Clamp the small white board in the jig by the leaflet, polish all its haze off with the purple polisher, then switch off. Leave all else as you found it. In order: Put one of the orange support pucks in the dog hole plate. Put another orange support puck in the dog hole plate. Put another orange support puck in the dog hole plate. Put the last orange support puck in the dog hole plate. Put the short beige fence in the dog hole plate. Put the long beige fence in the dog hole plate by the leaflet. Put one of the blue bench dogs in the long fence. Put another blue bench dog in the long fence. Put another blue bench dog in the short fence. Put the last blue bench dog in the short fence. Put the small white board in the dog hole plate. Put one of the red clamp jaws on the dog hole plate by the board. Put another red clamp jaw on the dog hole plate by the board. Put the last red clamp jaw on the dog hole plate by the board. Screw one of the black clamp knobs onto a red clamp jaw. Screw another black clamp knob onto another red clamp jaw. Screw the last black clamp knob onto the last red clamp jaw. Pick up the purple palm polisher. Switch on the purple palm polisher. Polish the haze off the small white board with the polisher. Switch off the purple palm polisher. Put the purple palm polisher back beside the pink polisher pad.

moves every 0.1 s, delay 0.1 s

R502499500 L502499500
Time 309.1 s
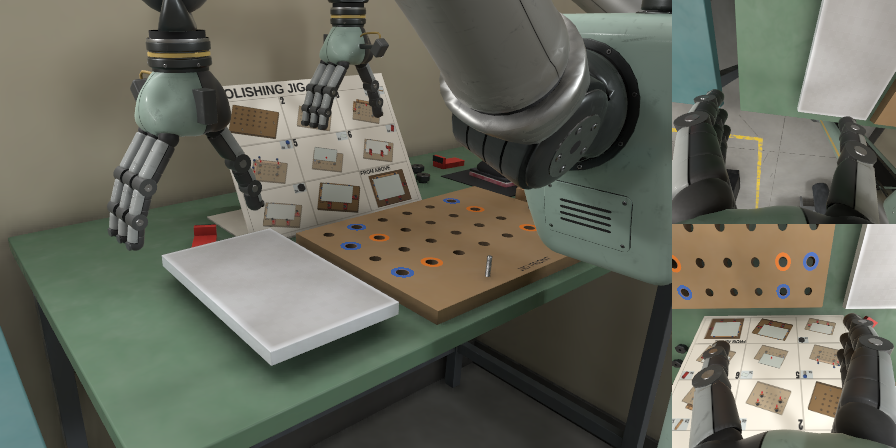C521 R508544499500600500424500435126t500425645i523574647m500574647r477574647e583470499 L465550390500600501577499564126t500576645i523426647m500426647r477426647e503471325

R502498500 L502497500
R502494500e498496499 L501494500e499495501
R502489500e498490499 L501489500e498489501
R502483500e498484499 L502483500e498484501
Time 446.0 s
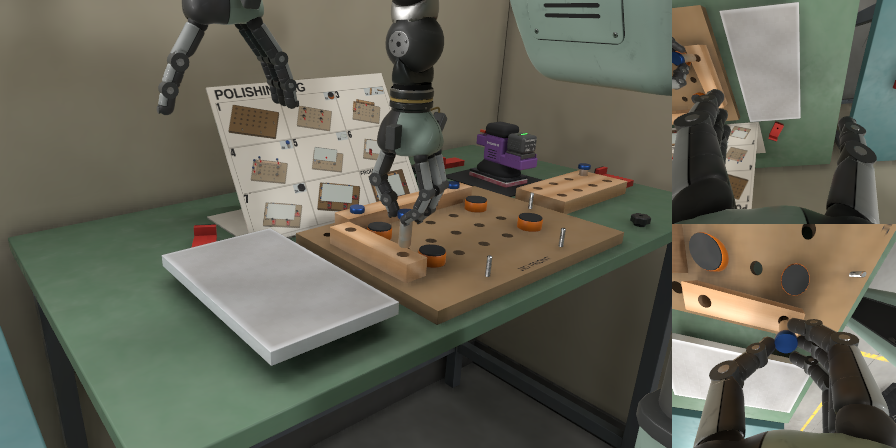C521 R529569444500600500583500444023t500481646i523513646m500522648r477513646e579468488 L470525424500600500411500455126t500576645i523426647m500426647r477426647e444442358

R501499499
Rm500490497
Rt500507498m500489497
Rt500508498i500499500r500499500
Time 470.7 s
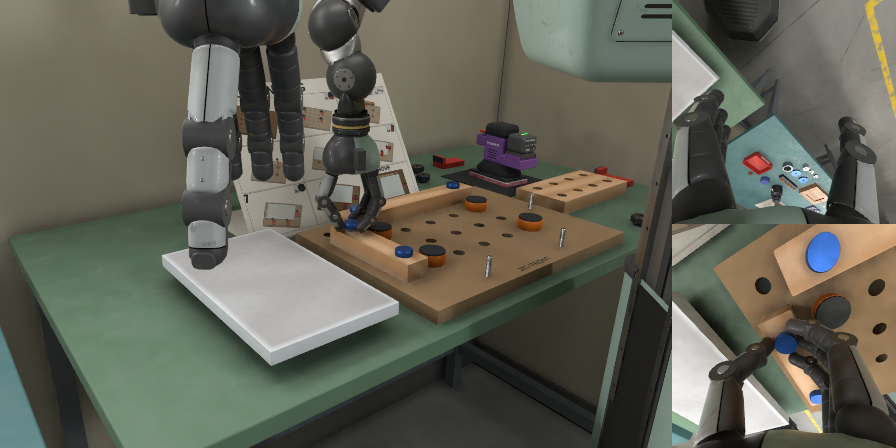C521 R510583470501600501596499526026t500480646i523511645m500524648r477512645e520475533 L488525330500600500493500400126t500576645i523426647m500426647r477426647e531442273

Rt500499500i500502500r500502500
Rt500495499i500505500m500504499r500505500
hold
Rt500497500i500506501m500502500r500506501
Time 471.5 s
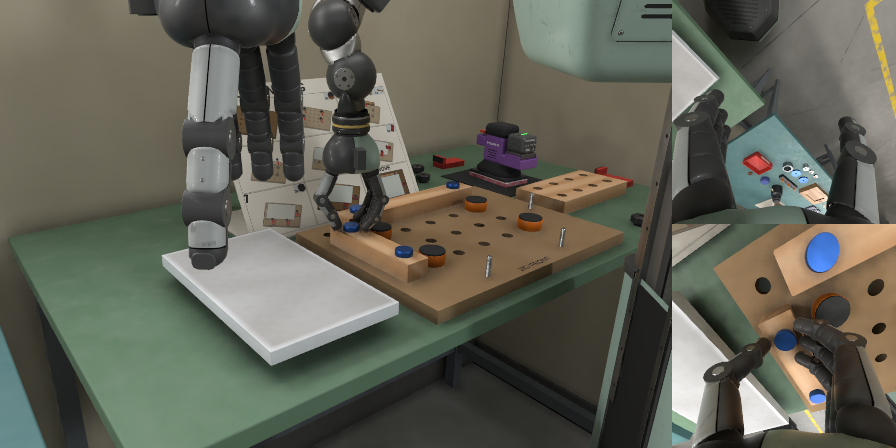C521 R510582470501600500596499526031t500476645i523520646m500524647r477520646e520473533 L488525330500600500493500400126t500576645i523426647m500426647r477426647e531442273

R502492500t500508500i500493501m500494500r500493501
Rt500511499i500490500m500491499r500490500
Rt500506500i500495500m500494500r500495500
Rt500506500i500495500m500494500r500495500
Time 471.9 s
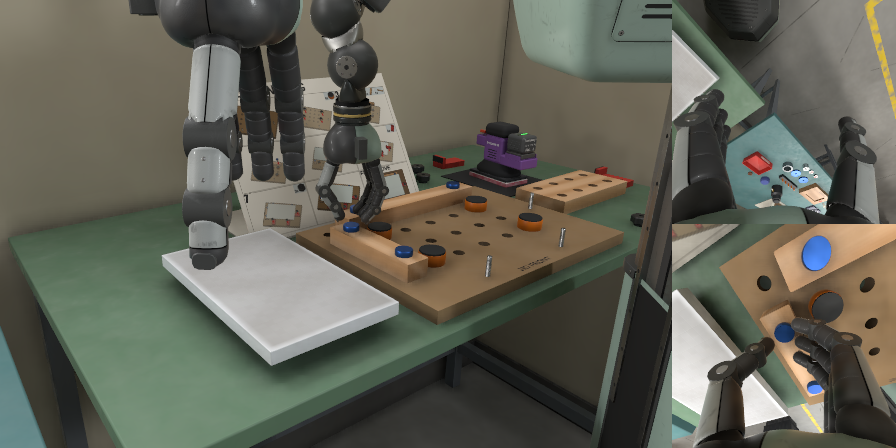C521 R511579470501600501596499526017t500483645i523514647m500518647r477514647e520472534 L488525330500600500493500400126t500576645i523426647m500426647r477426647e531442273

Rm500495500
Rt500503499i500498499m500499499r500499499
Rt500507497i500496498m500496498r500496498
R501501500t500501500i500499500m500498500r500499500
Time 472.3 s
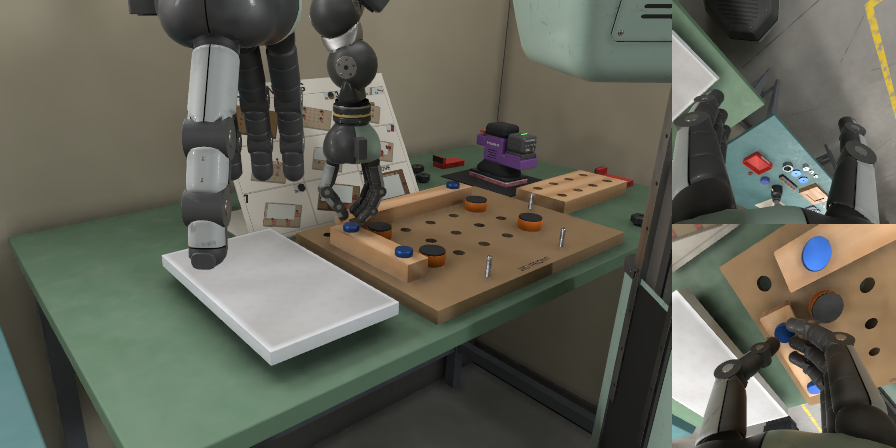C521 R511579470501600501596499526008t500488644i523511646m500513646r477511646e520472533 L488525330500600500493500400126t500576645i523426647m500426647r477426647e531442273

R501504500i500500501r500500501
R501506500
R501506500i500501500
R501504500
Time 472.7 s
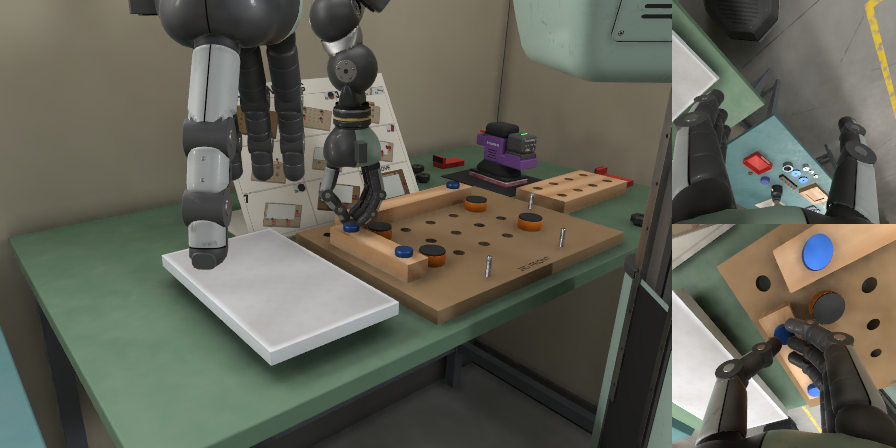C521 R511581470502600501596498526006t500488645i523511647m500511647r477511647e520474533 L488525330500600500493500400126t500576645i523426647m500426647r477426647e531442273

hold
R499495500499494500500t500496500i500503500m500504501r500503500e500494500 L500504508500507501500t500496500i500504500m500504500r500504500
R495485499497485501500t500493500i500507500m500508501r500506500e505487505 L497512523499519503500t500495500i500505500m500505500r500505500
R486482496496475502500t500490500i500510500m500511500r500510500 L495519536498530505500t500495500i500505500m500505500r500505500
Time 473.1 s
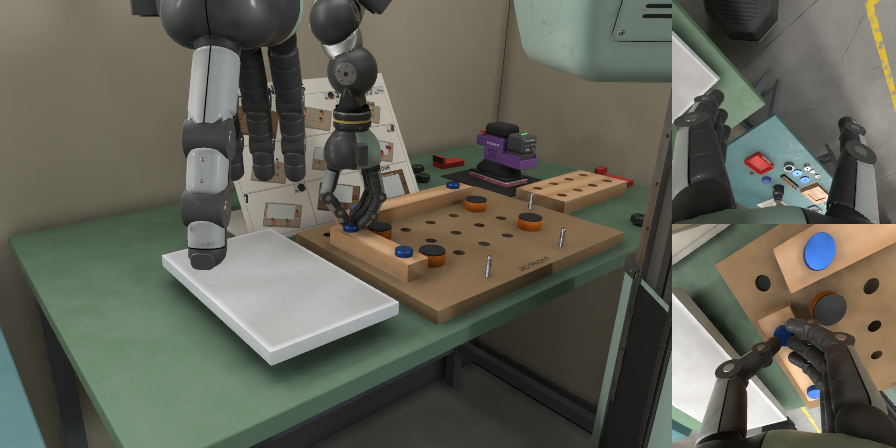C521 R510578469501600499593499536011t500485645i523513646m500514647r477513647e520471534 L487527334499600499480499402125t500573645i523429647m500429647r477429647e527441276

R474489493494466502500t500488500i500511500m500511500r500511500 L494523546498538506500t500496500i500504500m500504500r500504500
R467497490493461502500t500488500i500512500m500511500r500512500 L494525550499541506500t500496500i500505500m500505500r500505500e459492533
R464499489493460502500t500487500i500512500m500511500r500512500 L494526549499542507500e460496536
R463498488493459503500t500487500i500512500m500512500r500512500 L496528548499543507500t500497500e460502538
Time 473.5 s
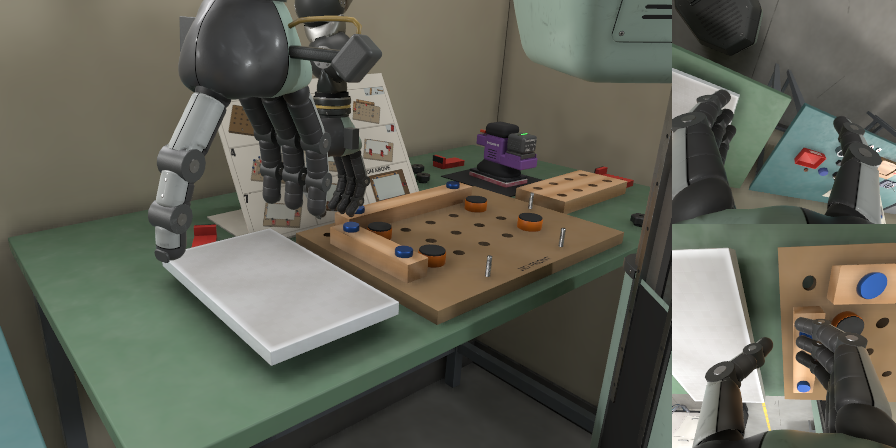C521 R496576465501599490561507579036t500473645i523526646m500526647r477526647e519469533 L484538355489599500429492430115t500568645i523435647m500435647r477435647e510437290

R465497488492460503500t500487500i500512500m500512500r500512500 L500528547499543507500t500498501e462508539
R466498488492461503500t500487500i500512500m500512500r500512500 L504528545500542507500t500489502i500506501m500506501r500506501e468511536
R465498488493460503500t500487500i500513500m500512500r500513500 L509529545500542507500t500499500i500500499m500500499r500500499
R465498488493460503500t500487500i500513500m500512500r500513500 L514531543499543507500t500495500i500503500m500503500r500503500
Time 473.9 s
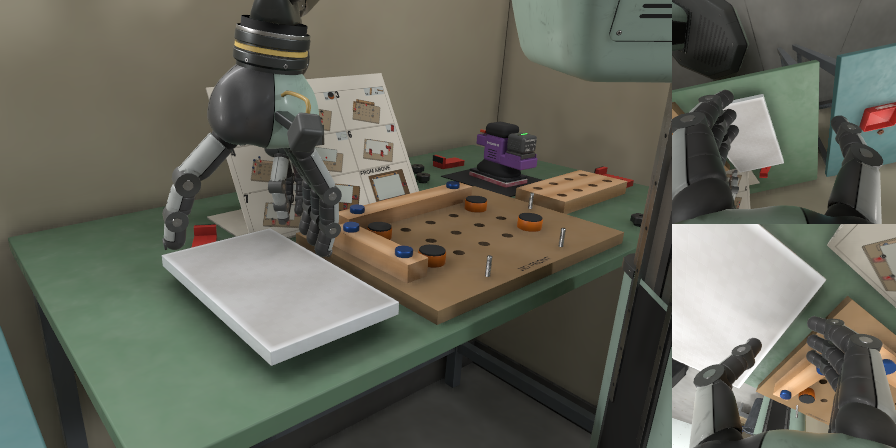C521 R480576460506598480506519598064t500459645i523540647m500540647r477540647e513467527 L485551375482598507403483485105t500562647i523439647m500439647r477439647e495441307

R466498488493462502500t500487500i500512500m500513500r500513500e475492472 L518532541499543507500t500504498i500497499m500497499r500497499
R471499489494467502500t500487500i500512500m500513500r500512500 L519532539499541506500i500498500m500498500r500498500
R476498491495473503500t500487500i500512500m500512500r500512500 L520532538499540506500
R483499493496479502500t500486500i500512500m500512500r500512500 L520529535499537506500e486526532
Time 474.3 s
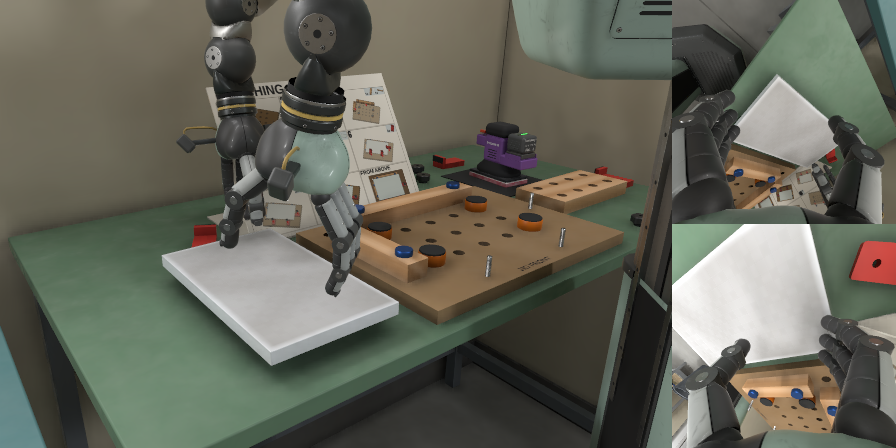C521 R468575456514596477462527588089t500447646i523553647m500553647r477553647e504464516 L491564391481597516411476539110t500565645i523437647m500437647r477437647e484453324

R488498495497485501500t500488499i500509499m500509499r500509499 L518523529499531506500e490520528
R493499497499490501500t500492499 L514517523499524504500
R496498498499495501500t500496499 L509512517500518503500
Rt500499500i500501500m500501500r500501500 L506509510500511502500
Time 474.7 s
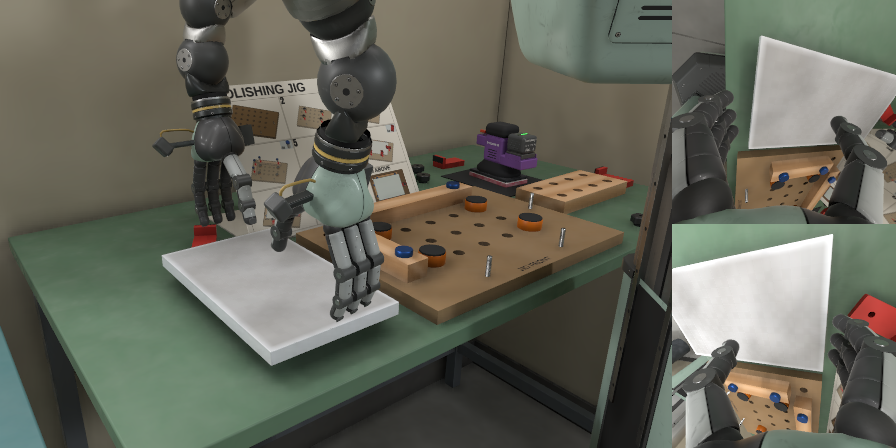C521 R463575454517596476444529577111t500435645i523563646m500564646r477563646e501464511 L498574404482596523439471574112t500566645i523436647m500436647r477436647e481460334

L504504504500506501500
hold
hold
hold
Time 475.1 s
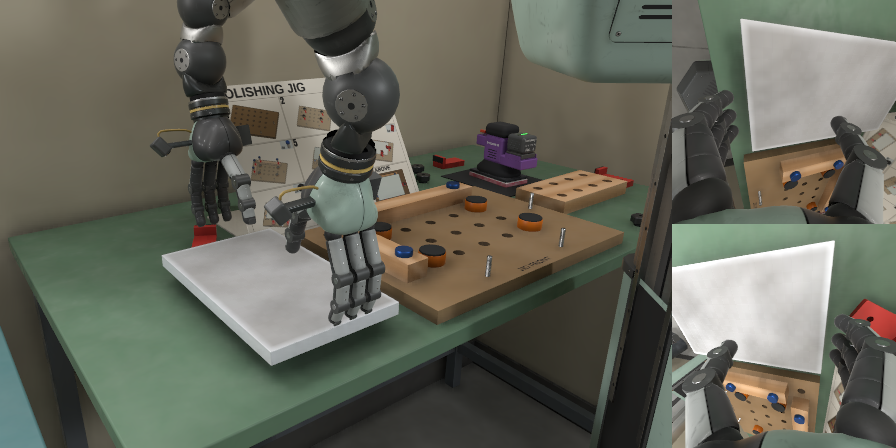C521 R463575454517596476444530577112t500434645i523564646m500564647r477564647e501464511 L499575405483596524444471577112t500566645i523436647m500436647r477436647e481461335

hold
L501500499
R501499499 L501500498
hold
hold
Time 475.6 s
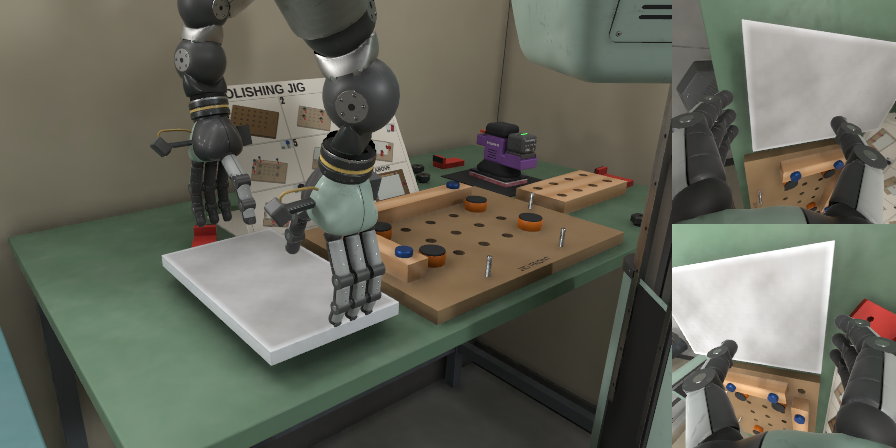C521 R463575454517596476444530577112t500434645i523564646m500564647r477564647e501464511 L499575405483596524444471577112t500566645i523436647m500436647r477436647e481461335

L500499499
hold
R501501499 L501501500
R501509499 L500512503
R502518499501499500500 L499522506e499530498
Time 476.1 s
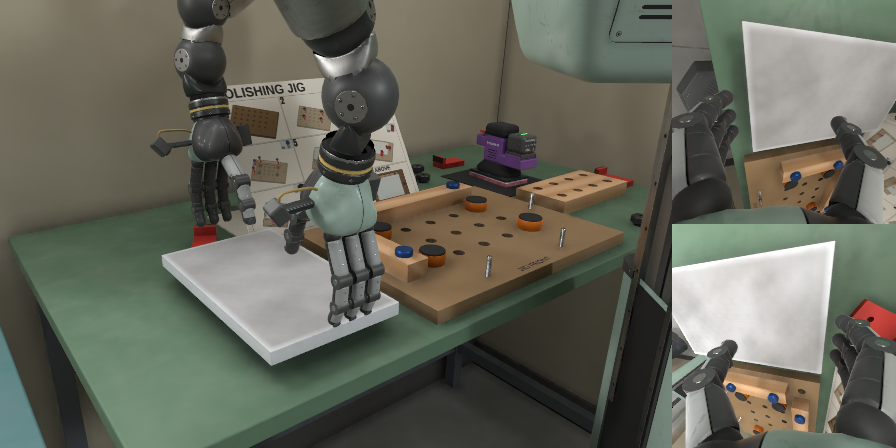C521 R463577454517596476444530577112t500434645i523564646m500564647r477564647e500465511 L499577405483596524444471577112t500566645i523436647m500436647r477436647e481463335

R502523500 L500517504e499527494
R501522499 L500507500e500511496
R502520498 L501510501e501511500
R503516498 L501519502e501517502
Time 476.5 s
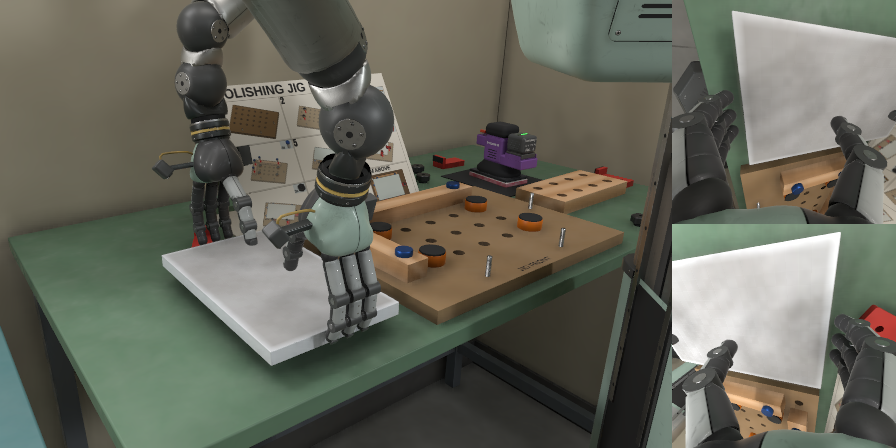C521 R463585454518596477443529577112t500434645i523564646m500564647r477564647e498471508 L498582406483596524444471577112t500566645i523436647m500436647r477436647e481472334

R505511496 L498518504
R505505493 L496511507
R506501493 L496504507
R507499493 L496501506
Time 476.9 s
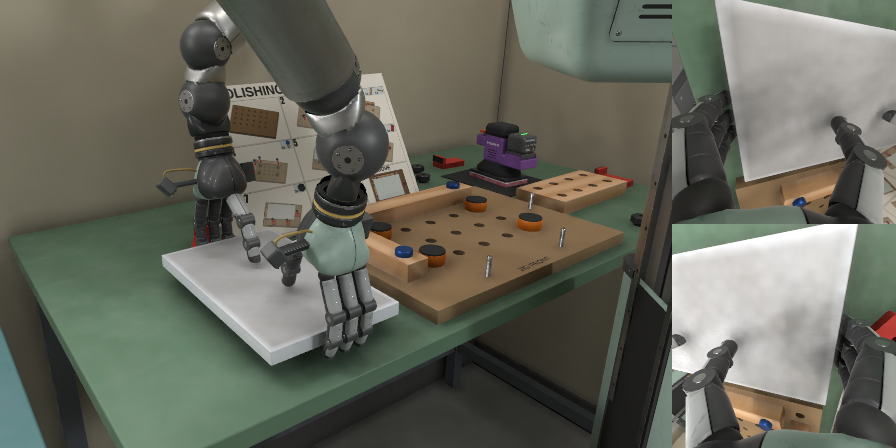C521 R465590452517596477443529577114t500434645i523565646m500566646r477566646e498473507 L496589409483596524444471577113t500566645i523436647m500436647r477436647e481476337

R506499493 L497499505
R506499493m500496501r500496501 L497498505
Ri500495502r500494501 Li500504501m500504501r500504501
R505498495i500493503m500492502r500492502 Li500506501m500505501r500505501
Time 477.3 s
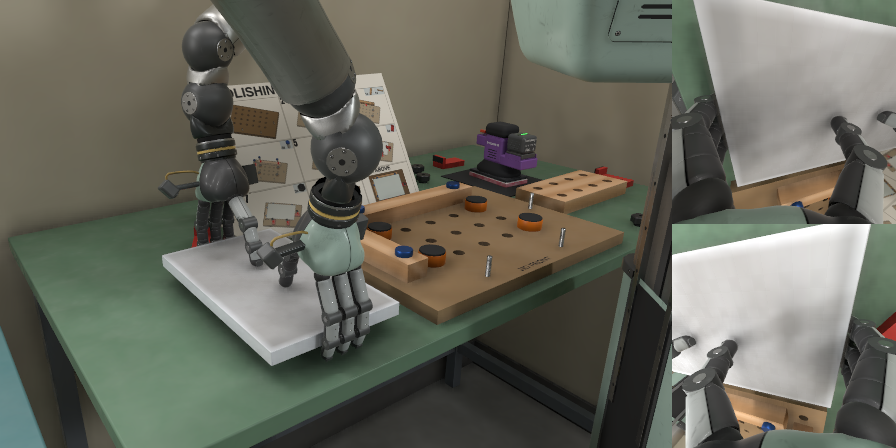C521 R465590451517596477443528577117t500434645i523569645m500569645r477570645e498473507 L496590410483596523444471578116t500566645i523432645m500432645r477432645e480476338

Ri500491503m500491502r500491502 Li500507502m500507502r500507502
Ri500490503m500490503r500490503 Li500508502m500508502
Ri500489503m500489503r500489503 L498497503t500499501i500506502m500506502r500506502
R505496495i500488503m500488503r500488503 L498495503t500495502i500507502m500507502
R505493495i500488503m500488503r500487503 L498492503t500490502i500509502m500509502r500509502
R504488494i500488502m500488502 L497487503t500485503i500512503m500512503r500512503
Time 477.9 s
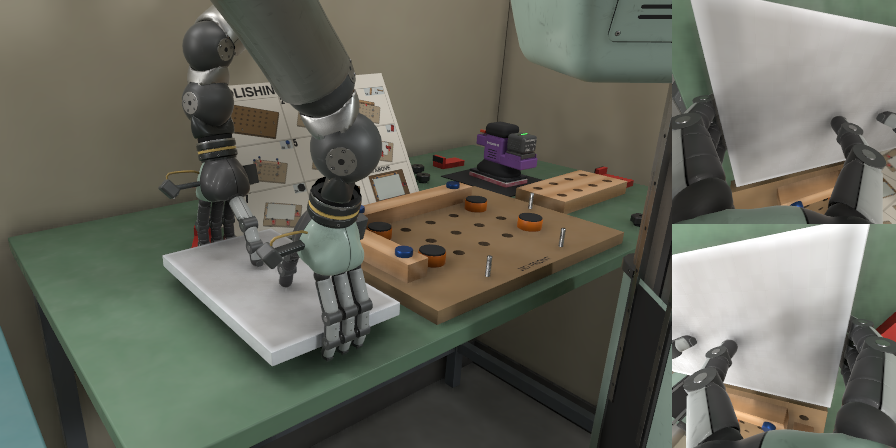C521 R465590451517596477443528577115t500434645i523567646m500567646r477567646e498473507 L496589410483596523444471578116t500565645i523431645m500431645r477431645e480476337

R505484494i500488502m500488502r500488503 L497483503t500483502i500514503m500514503r500514503
R507480491i500488502m500488502r500487502 L500480501t500486502
R511476486i500488502m500488502 L503477497500499500500i500513503m500513503r500513503
R516475478i500488502r500487502 L509476489t500491501i500512503m500512503r500512503
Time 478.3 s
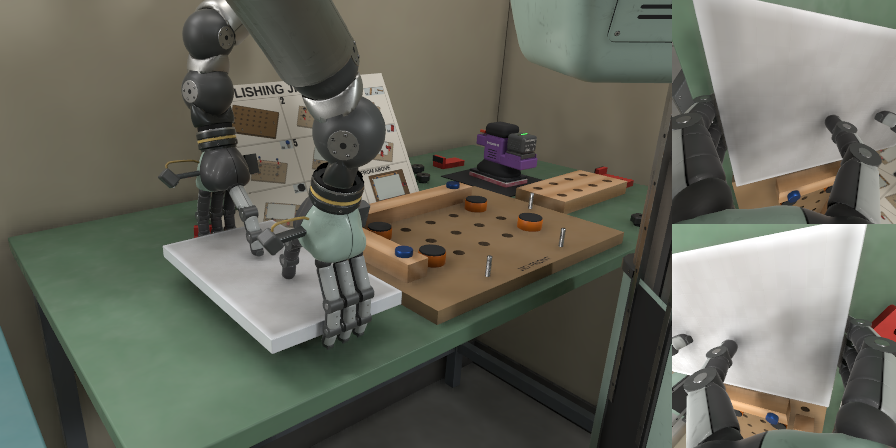C521 R466584450517596477443528577114t500434645i523566646m500566646r477566646e499469509 L497583409482595524444470577108t500558646i523432645m500432645r477432646e481471334

R522476470i500488502m500488502 L513477482t500493501i500511503m500511503r500511503
R527481465i500488502m500488503 L518482476t500495501i500510503m500510503r500510503
R528485462r500487503 L520486474t500497500i500509502m500509502r500509502
R525490466i500488502m500487503 L516491478t500498500
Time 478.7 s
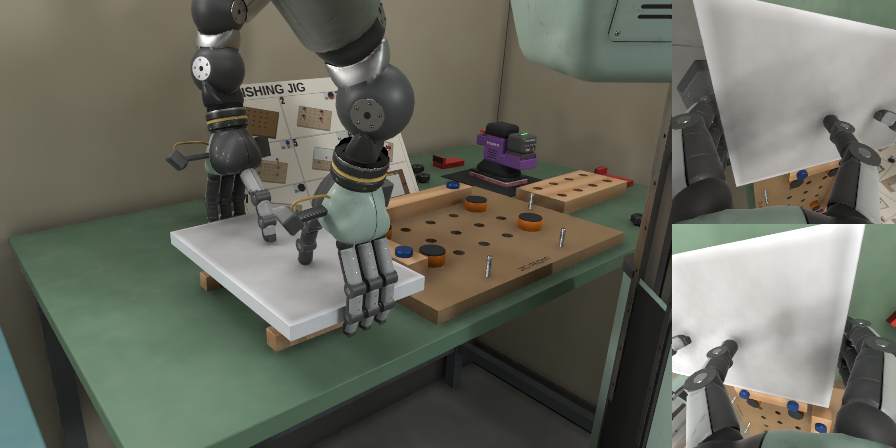C521 R474576440517596477444528578113t500434645i523565646m500565646r477565646e499466508 L505575399483595525444470577108t500557647i523431646m500431646r477431646e483467325

R519493474i500488502m500487502 L510495485t500499500e505505482
R513495484 L504497494m500509502r500509502e504506489
Rr500487502 Lt500500501i500509502e501502499
R505496494499499500500r500487502 Lm500508502
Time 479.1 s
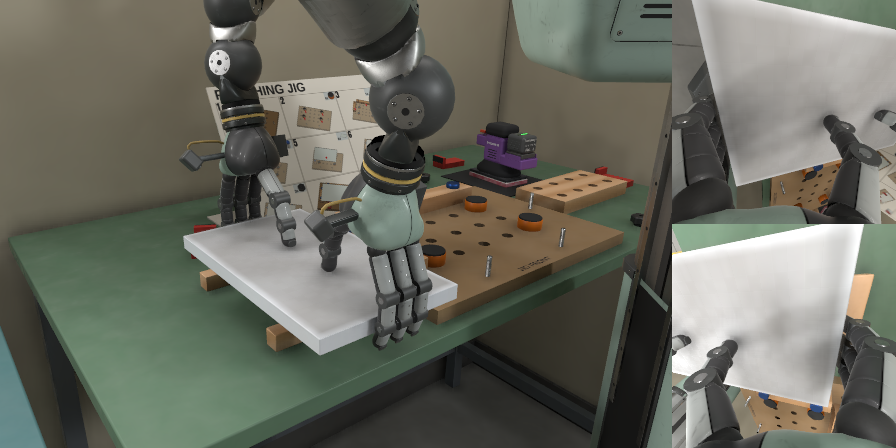C521 R479575433517596478444528578112t500434645i523564646m500564647r477564647e498466506 L510573391483595525444470577109t500558646i523431645m500431645r477431645e485469319

Lt500501500r500508502
hold
Lt500498501m500509503r500509503 B499499494
Lt500497501i500510503m500510503r500510503 B498499482
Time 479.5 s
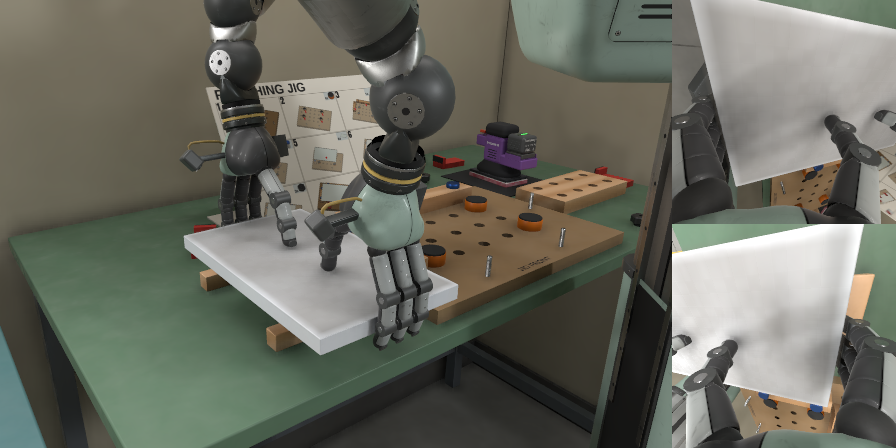C521 R479574434517596478444528578111t500434645i523564646m500564647r477564647e498466507 L510573392483595524444470577111t500559646i523431645m500430645r477430645e484469320

B496498469
Lt500494501i500512503m500512503r500512503 B495497458
Rm500489502 Lt500492501i500513503m500513503r500513503 B494496448
Lt500491501i500514503m500514503r500514503 B493495438
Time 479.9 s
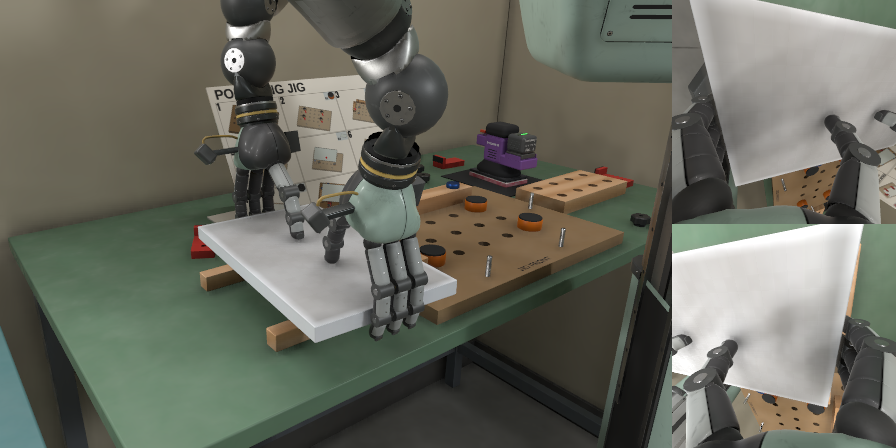C521 R484574445515596476451528583111t500435645i523564646m500564647r477564647e513466518 L510573400485595526452470582111t500559647i523430645m500430645r477430645e477469334

Rr500488502 Lt500490501 B491494430
Lt500491501 B491494427
Lt500492501i500513503m500512503r500513503 B491495425
Lt500493501i500512503r500512503 B491495424
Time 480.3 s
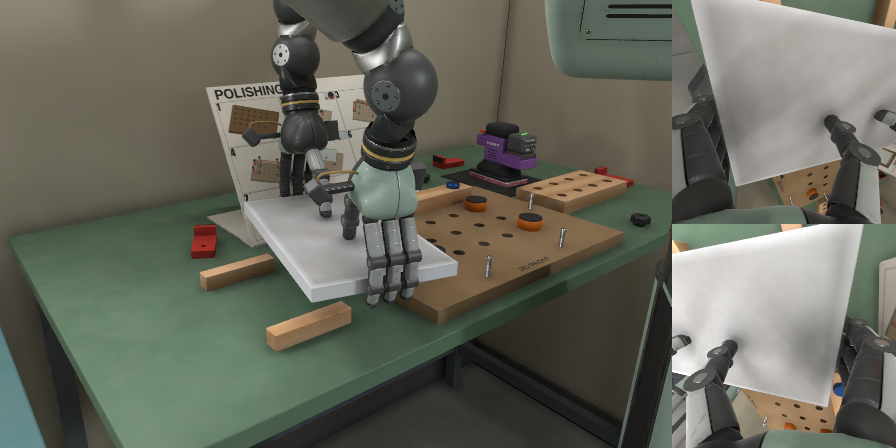C521 R499574469509596473470528591112t500435645i523564646m500564647r477564647e544466533 L515573419491595529470470591109t500558647i523431645m500431645r477431645e468469362

Ri500490502 Lt500494501r500511503 B491495426
Lt500495501i500511503m500511503 B491495430
Lt500496501 B492495435
Lm500510503r500510503 B493495444
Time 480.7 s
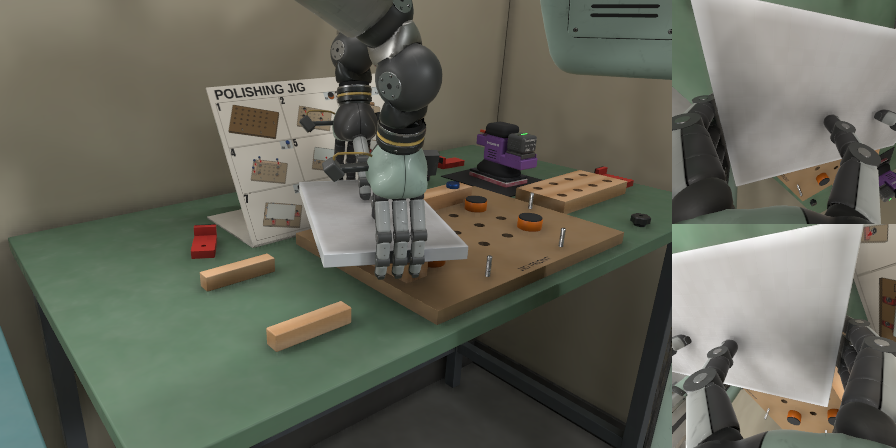C521 R521574490503596472493528596112t500435645i523564646m500564647r477564647e575466542 L525573438498595530493470595109t500558647i523431645m500431645r477431645e465469390

B494496454
B496497466
Lt500495501m500511503r500511503 B498499477
Lt500494501i500512503m500512503r500512503 B499500489
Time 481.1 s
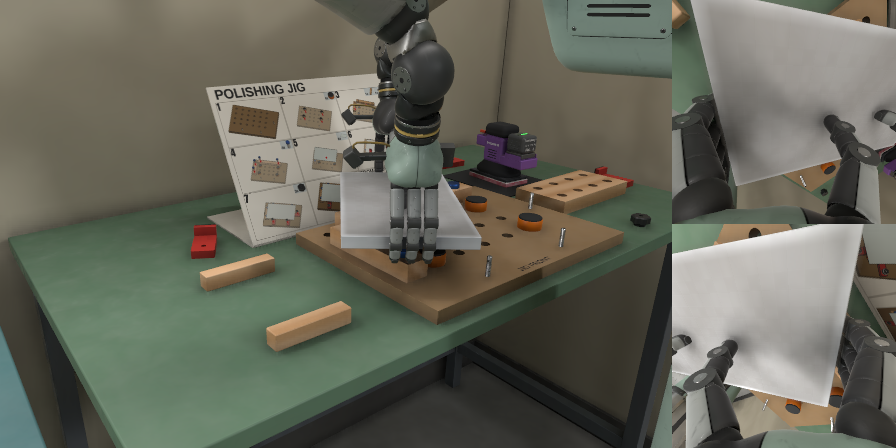C521 R532574498499596472503528596112t500435645i523564646m500564647r477564647e593466543 L531573446501595530503470595110t500558647i523431645m500430645r477430645e466469405

Rm500490502
hold
Ri500490503
Rr500488502
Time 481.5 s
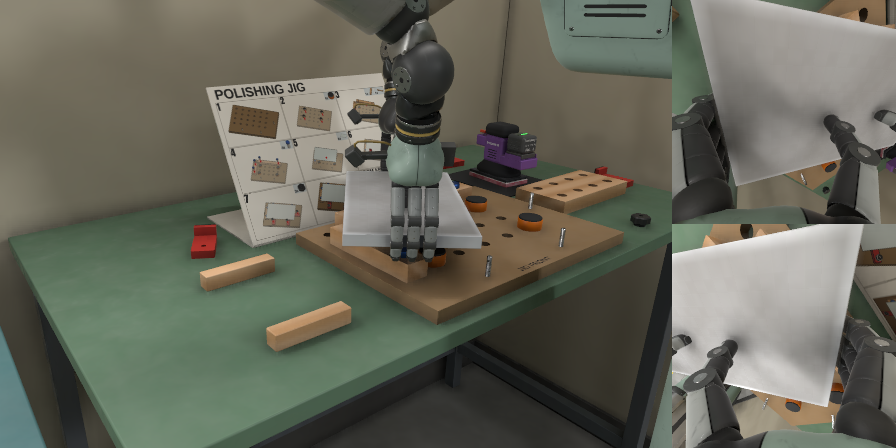C521 R533575498499596472504528596112t500435645i523564646m500564647r477564647e593466543 L531573446502595530504470595110t500558647i523431645m500431645r477430645e466469405

hold
hold
hold
Ri500489502m500489502
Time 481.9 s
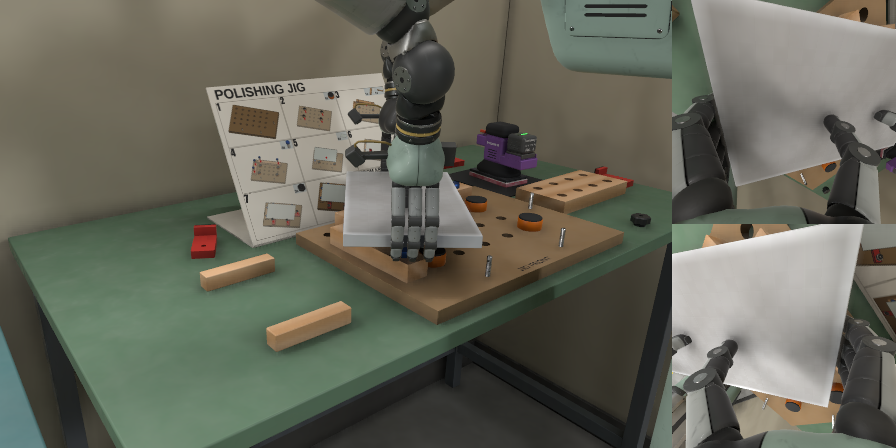C521 R533574498499596472504528596112t500435645i523564647m500564647r477564647e593466543 L531573446502595530504470595109t500558647i523431645m500431645r477430645e466469405

hold
R502496493i500489501 L501498507
R513497496499505500500 L503498511499506500500
R526497501499512500500 L504498516499512501500
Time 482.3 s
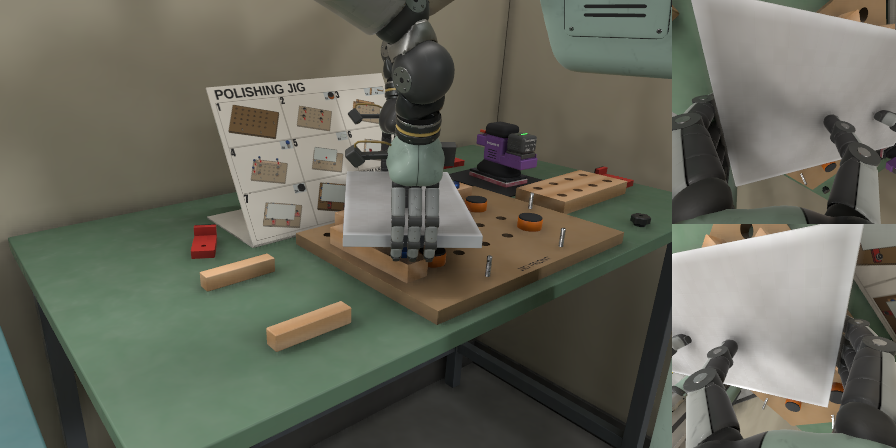C521 R537575499498596472510528595112t500435645i523564647m500564647r477564647e596466544 L532573448504595530510470595109t500558647i523431645m500431645r477430645e466469405

R534496503499516501500 L506498520499516501500
R537496504499517501500 L508497522499517500500
R537497503499517501500 L508497523499517500500
R536497502500518500500i500490502 L507498524499518500500
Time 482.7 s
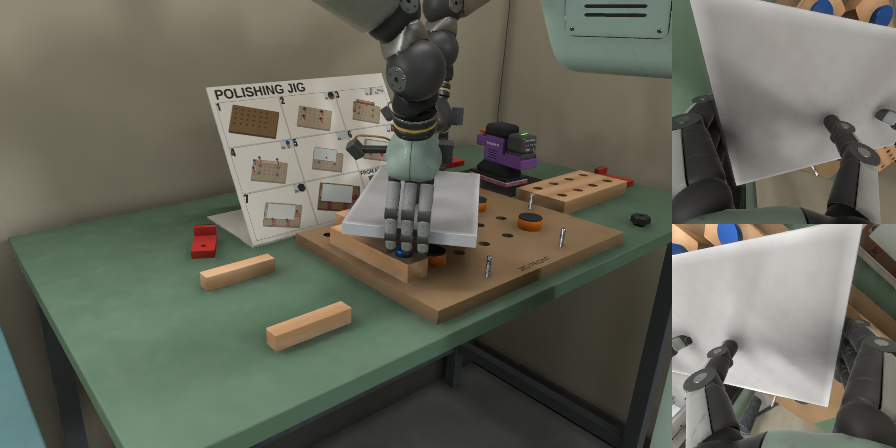C521 R550574503491596473530529591112t500435645i523564647m500564647r477564647e616468550 L534573454510595528530470590109t500558647i523431645m500431645r477431646e466469406

R535497500500518500500 L508498525499518500500
R534497499500518501500 L509498525499518500500
R534497499499517501500 L511498526499518501500e511494526
R533497499499517501500 L512498527500518501500e512493527
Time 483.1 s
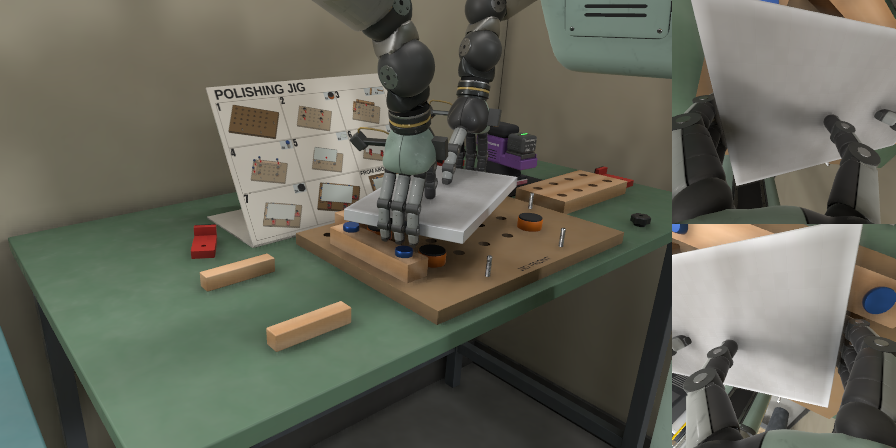C521 R566575506484596476553528580112t500435645i523564647m500564647r477564647e636470551 L537574463517595525553470579109t500558647i523431645m500431646r477431646e468468412

R532497498500518501500 L513498528500518500500e513494528
R529497497500518500500i500491502 L513498527499518500500
R525499496500516500500 L513500525499517500500
R519502495500514501500r500489502 L512503521499514501500
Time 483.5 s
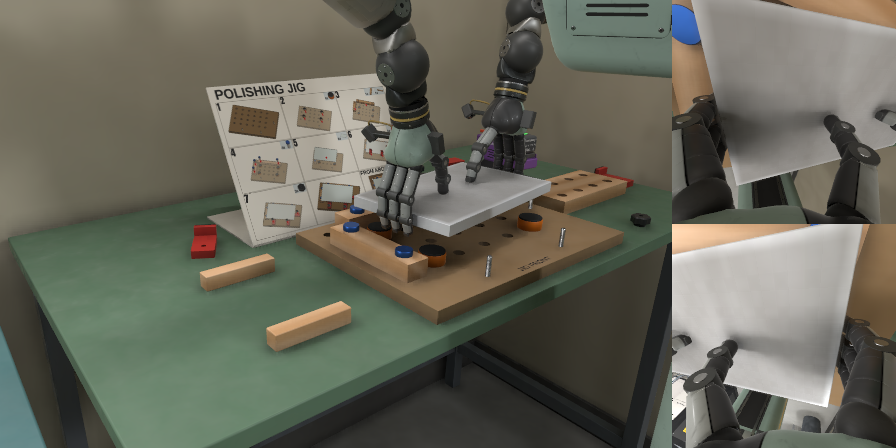C521 R580576507479596481572528563112t500435645i523564647m500564647r477564647e656471547 L541574473523595519572470563109t500558647i523431645m500431646r477431646e473467420

R510505495500509501500 L510506514500509501500
R502506496 L508508507
R497504496e498505501 L506506503
R495500496m500490502e495503501 L505502502
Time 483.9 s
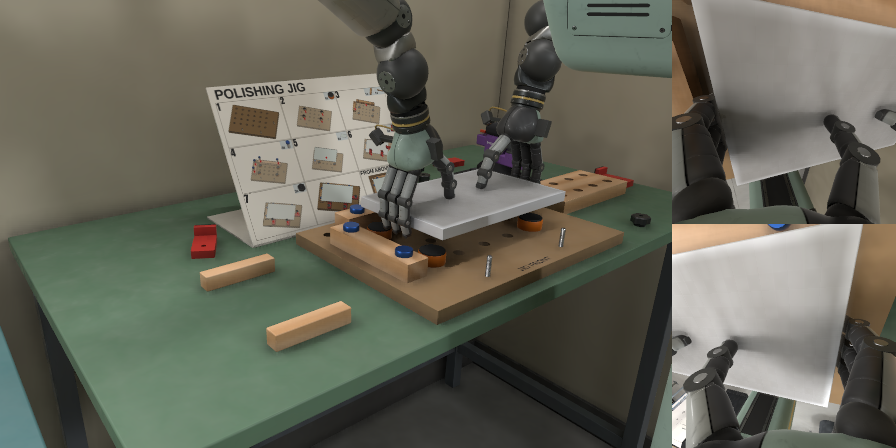C521 R584579507477596483577528557112t500435645i523564647m500564647r477564647e661474545 L542578476524595518577470557109t500558647i523431645m500431646r477431646e475469424

R495498496e495501502 L505499502
Re496501502
hold
hold
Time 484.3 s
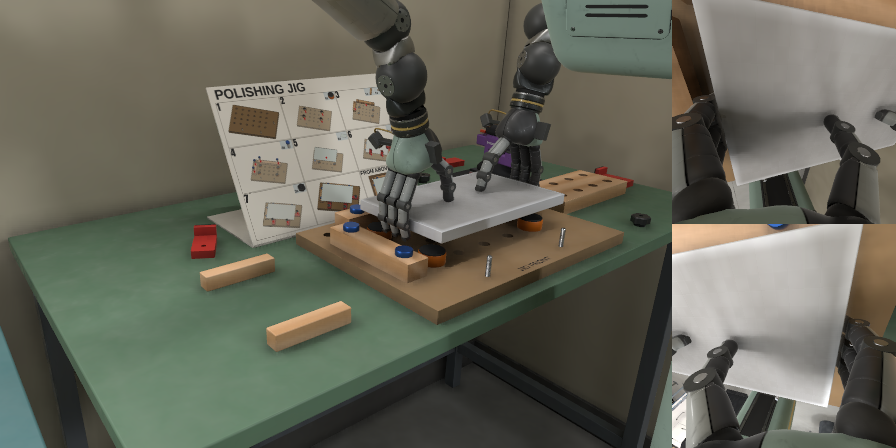C521 R584580507477596483577528557112t500435645i523564647m500564647r477564647e661475544 L542579476524595518577470557109t500558647i523432645m500431646r477431646e475470424

R495497495 L505499501
R494499493 L505501500
R494501493 L504503499
R494503493 L505504499
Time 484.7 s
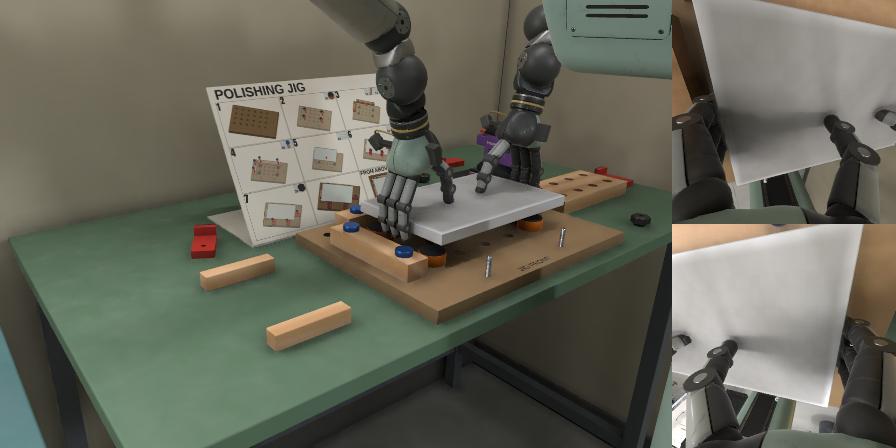C521 R584581506477596483577528557112t500435645i523564647m500564647r477564647e660475545 L542580475524595518577470557109t500558647i523432645m500431646r477431646e475471423

R495504494 L505506500
R495505495 L505506501
R496504496 L505505501
R496502496 L505503501
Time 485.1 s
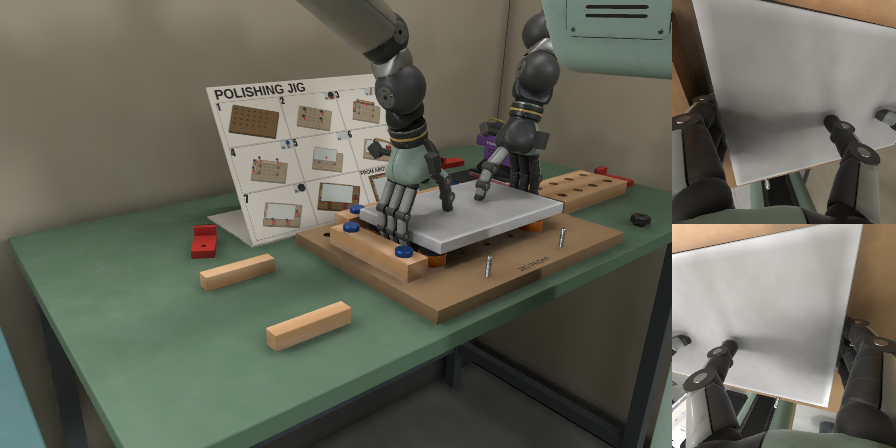C521 R584585506478596483577528557112t500435645i523564647m500564647r477564647e658477545 L542584475524595518577470557108t500558647i523432646m500432646r477432646e475473423

R495499498 L503501503t500495500m500510502r500510502
R494498500 L501499504
R493497501i500492501 L500498505i500510502
R493497502t500498499i500494501m500493501r500492502 L500498506t500495501i500509502
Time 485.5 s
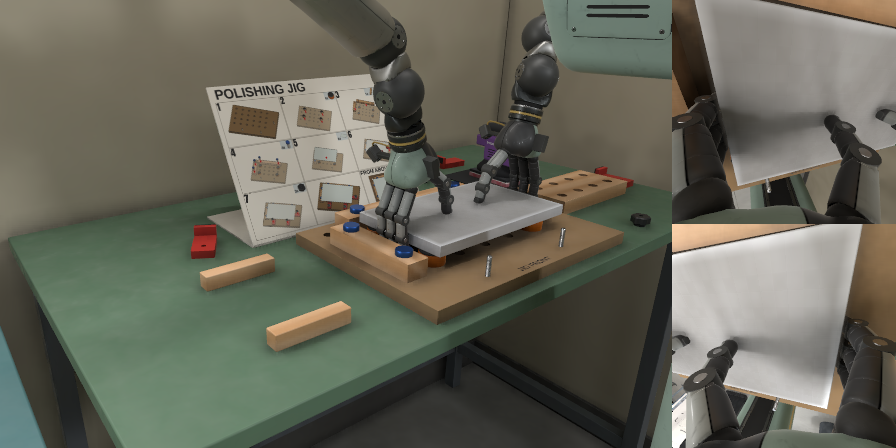C521 R583585507478596483577528557110t500435645i523562647m500562647r477562647e658477545 L541584475524595518577470557107t500558646i523433646m500433646r477433646e475474423

Rt500496499i500497501m500496501r500496502 Lt500499501i500506502m500506502r500506502
R496497499i500499501m500498501r500497502 L502498502t500506500i500502501m500502501r500502501
R499496499i500500502m500499502r500498502 L500498500t500510499i500499501m500499501r500499501
R502495500t500499500i500499501 L498497499t500510498
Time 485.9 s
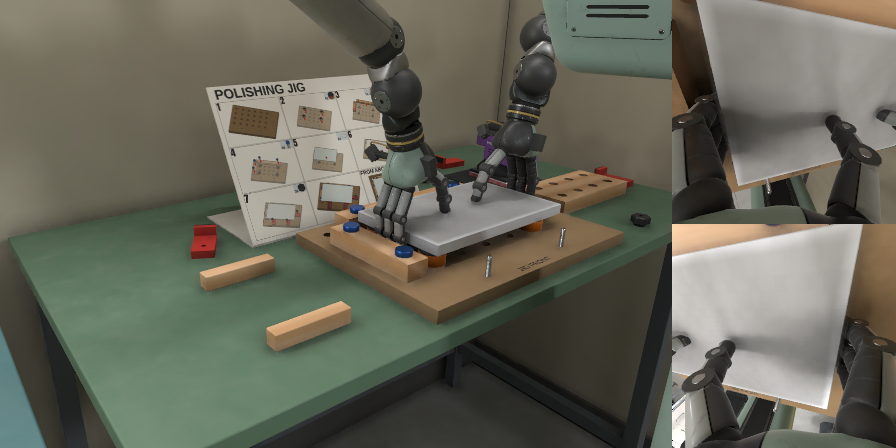C521 R583585507477596483577529557115t500431645i523564647m500564647r477564648e658477545 L540584476524595518577470557113t500563646i523432646m500432646r477432646e475474423

R504491500i500500501m500499501r500498501 L497492497t500509498
R504487500i500501500m500501500r500499500 L496487495t500504499
R500490498i500504499r500501500 L496484495t500501500
R495496496m500503499r500502499 L497482496
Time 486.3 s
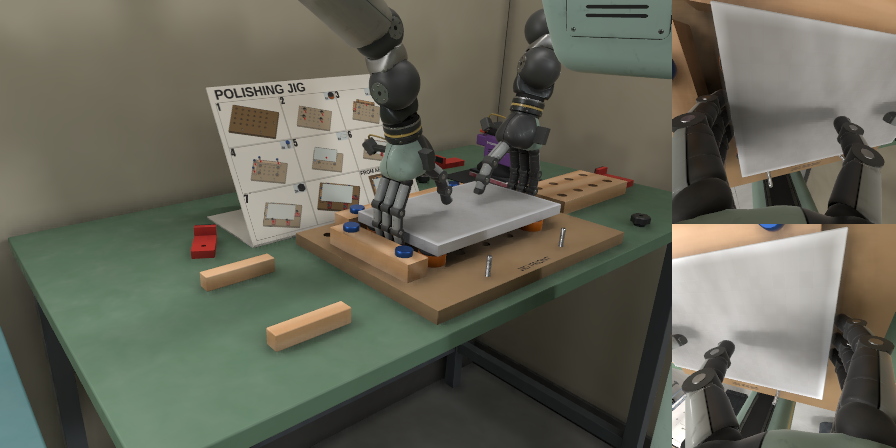C521 R584581508477596483577529557115t500431645i523565648m500564648r477563648e661475544 L539580475523596518577471557120t500570645i523432647m500432647r477432647e473470421

R491498495m500504499r500504499 L497480496
R489499494m500502499r500502499 L496480496
R488499493m500501499 L496480497e498483495
R487499493i500498500m500498500r500498500 L497481497
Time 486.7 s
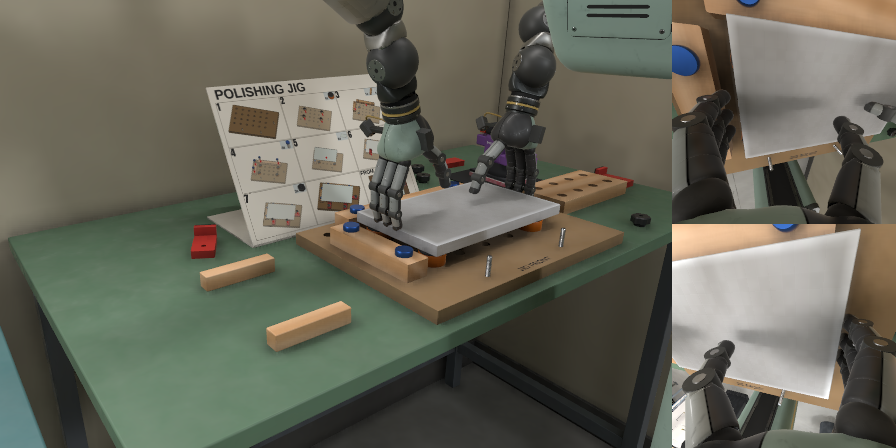C521 R580581506477596483577529557121t500431645i523570646m500570646r477570646e656476546 L537570474523596518577471557119t500569645i523432647m500432647r477432647e472463419

R489499493i500497500m500497500r500497500 L498485496
R492499494i500498500 L499489497
R494499496m500498501 L500494498
R495499497r500496501
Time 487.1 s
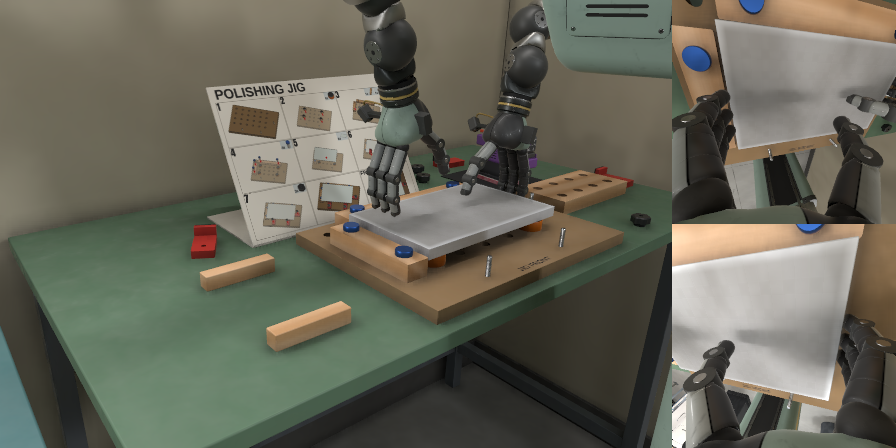C521 R577581504477596483577528557122t500431645i523570645m500571645r477571645e651476548 L537567473523596517577471557119t500569645i523432647m500432647r477432647e472460417

R496499497i500496502m500496502 L500499499
Ri500495502m500495502r500494502
Ri500494502m500494502
Rm500493502r500493503
